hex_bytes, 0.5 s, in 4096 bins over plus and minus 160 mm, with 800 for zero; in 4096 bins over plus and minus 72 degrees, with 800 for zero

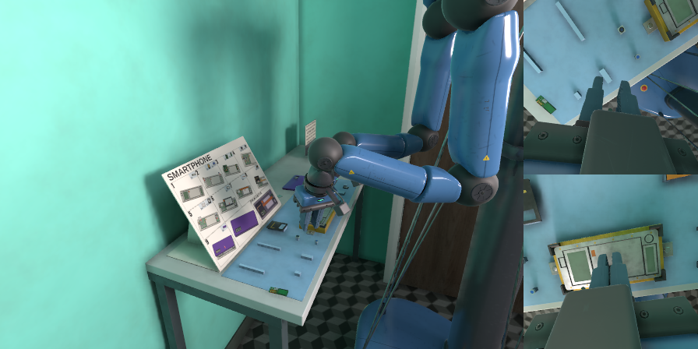R 173 466 914, -28 95 14, 45 -1 90, 6. L 106 414 691, -10 95 30, 95 0 32, 22. Base. Camera 1309, -2 36 93, 100 5 0

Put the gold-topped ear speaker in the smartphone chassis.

8794598F1800800800EFD800800800800800800C3B800800800
